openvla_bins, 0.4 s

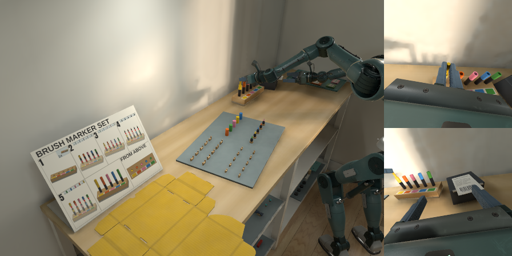R 616 -328 1822, -87 -8 48, 46 -47 75, 110. L 298 -291 1673, -58 -5 81, 78 -33 54, 9. Base. Camera 795, 0 -85 -53

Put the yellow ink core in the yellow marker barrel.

128 128 128 128 128 128 255 128 141 136 128 128 128 53 128 128 128
